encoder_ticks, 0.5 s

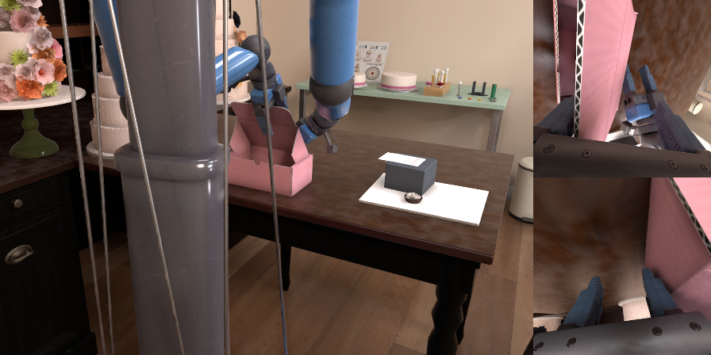R joints -3 23 53 43 -68 -86, 594 -43 862, 17 65 -74, -97 25 0, 55. L joints -36 3 110 -11 -86 -70, 481 -28 996, 48 -12 -87, 84 -21 50, 94. Torso joints 793. Base. Camera -796 -325 1313, 91 23 -35, 25 -97 1
2009,2313,2654,2542,1274,1070,55,1635,2086,3303,1926,1073,1253,94,793,0,0,2048

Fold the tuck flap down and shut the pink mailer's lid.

2010,2320,2639,2544,1274,1060,55,1612,2012,3270,1871,1254,1307,94,792,0,0,2048
